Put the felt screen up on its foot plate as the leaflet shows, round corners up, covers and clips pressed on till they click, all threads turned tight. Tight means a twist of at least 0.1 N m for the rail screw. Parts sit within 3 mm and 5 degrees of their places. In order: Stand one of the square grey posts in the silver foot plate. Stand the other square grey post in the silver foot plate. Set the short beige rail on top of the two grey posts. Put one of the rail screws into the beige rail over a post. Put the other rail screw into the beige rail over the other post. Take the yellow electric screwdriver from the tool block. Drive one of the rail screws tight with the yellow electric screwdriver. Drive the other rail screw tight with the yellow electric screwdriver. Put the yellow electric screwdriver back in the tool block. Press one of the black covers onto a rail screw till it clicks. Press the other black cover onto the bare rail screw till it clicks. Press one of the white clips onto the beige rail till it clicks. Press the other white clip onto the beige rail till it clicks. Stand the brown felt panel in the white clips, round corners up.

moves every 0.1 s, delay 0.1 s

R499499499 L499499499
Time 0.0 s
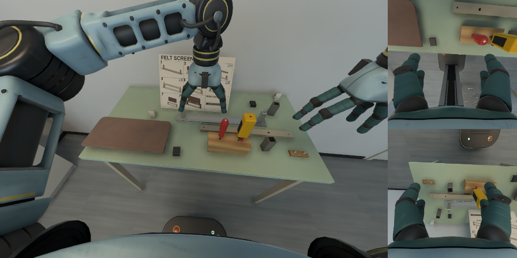C551 R583560304500600500400500505112t519434631i519566631m481566631r481434631e623529244 L507569330499600500600501494111t519566631i519434631m481434631r481566631e436526303

R499497499 L499497499
R499492499e500492501 L499492499e501493500
R499484499e500484501 L499484499e500485500
R499476498e500476501 L499476498e500477500
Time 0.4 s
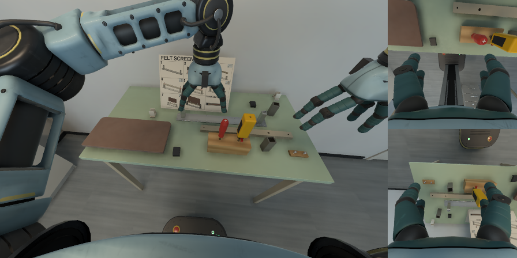C551 R583559304500600500400500505112t519434631i519566631m481566631r481434631e623529243 L507568330499600500600501494111t519566631i519434631m481434631r481566631e436526302

R498469498e499472501 L499470498e501473500
R498467499e498470501 L499468499e502472499
R499472499e499473501 L499472499e501475500
R499475499e500474501 L498475499e501476500
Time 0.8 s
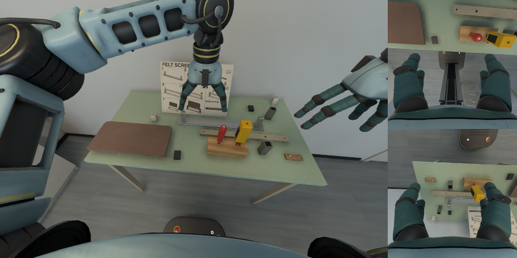C551 R583558304500600500400500505112t519434631i519566631m481566631r481434631e622528244 L507567330499600500600501494111t519566631i519434631m481434631r481566631e437526302

R499475499e500475501 L498475499e500476500
R499474499e499475501 L499474499e501476500
R499475499e500476501 L499476499e501477500
R498476499e500476501 L499477498e501477501
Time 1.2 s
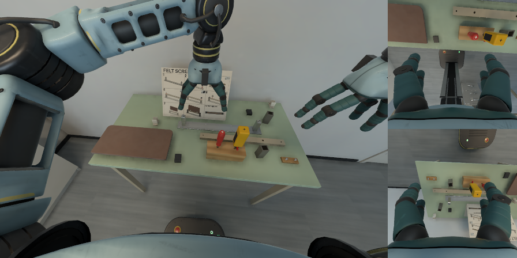C551 R583558304500600500400500505112t519434631i519566631m481566631r481434631e622528244 L507567330499600500600501494111t519566631i519434631m481434631r481566631e437526302

R498479499e500476500 L499479499e500477501
R498484499e501479500 L499483499e499480501
R499491498 L498490499
hold
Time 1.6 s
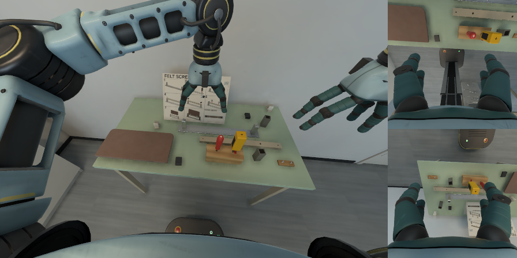C551 R582560304500600500400500505112t519434631i519566631m481566631r481434631e623529244 L507569330499600500600501494111t519566631i519434631m481434631r481566631e436526303

hold
R499498499 L499499499
hold
hold
R499508509500496500500t500506500i500494500m500494500r500506500 L481503494499490499500
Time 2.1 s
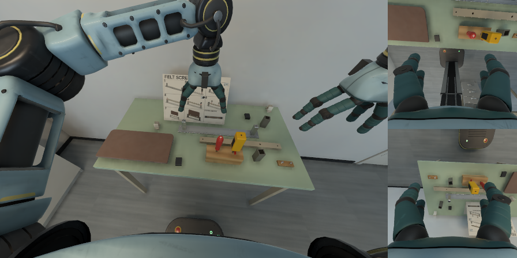C551 R583560304500600500400500505112t519434631i519566631m481566631r481434631e623529243 L507569330499600500600501494111t519566631i519434631m481434631r481566631e436526303

R500519520501492500500t500512500i500488500m500488500r500512500e500507515 L463507489499480499500
R501530530501488500500t500512500e499508520 L444511485498470499500
R500537534501485500500t500511500i500489500m500489500r500511500 L434513483497465499500
R502543534501484500500t500511500i500489500m500489500r500511500 L430514481496462499500
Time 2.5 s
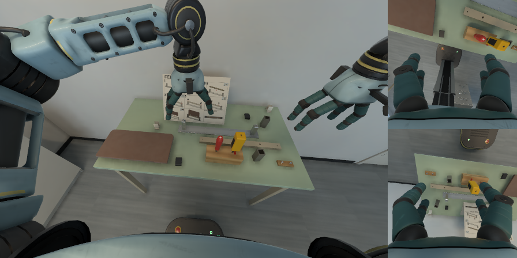C551 R583569313499600500400499492091t519447631i519554631m481554631r481446631e622531249 L490573325502600499597499526111t519566631i519434631m481434631r481566631e418528299

R502546532502483500500t500511500i500489500m500489500r500511500 L430514480496461499500
R503548529502483500500t500511500i500489500m500489500r500511500e497511521 L431514480496461499500
R504550526502483499500t500511500i500490500m500490500r500511500e497514521 L431514480496461499500
R504552523502483499500t500511500i500489500m500489500r500511500e497518521 L431514480496461499500
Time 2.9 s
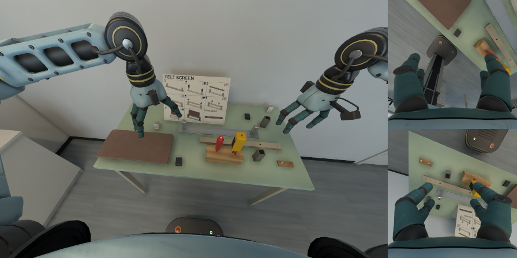C551 R585587325499600500404499471066t519460631i519542632m481542632r481458632e621534257 L466578319506600497573498568111t519566631i519434631m481434631r481566631e395534286

R503554520502483499500t500511500i500489500m500489500r500511500 L431514480496461498500
R503555517502483500500t500511500i500489500m500489500r500511500 L431514480497461498500
R503556513502483500500t500505499i500489499m500489499r500511499 L431514480497461498500
R503556509501483500500t500505499i500495499m500495499r500505499 L432514480498461498500
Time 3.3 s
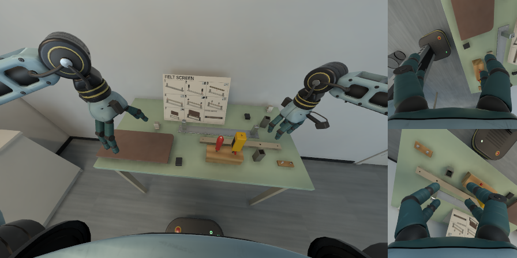C551 R586604331500600500411500454044t519472632i519532632m481532632r481469632e620538262 L445582313511599497538499593111t519566631i519434631m481434631r481566631e382541270

R503557506501483499500t500501500e497521513 L431515480499461498500
R504557502501483499500t500506499i500494498m500494498r500506498e497520511 L431515480499461498500
R504557499501484500500t500501500i500497500m500497500r500502500 L431515480499462498500
R504553497501487500500t500505499i500491499m500491499r500509499 L434514480499463498500e503530444
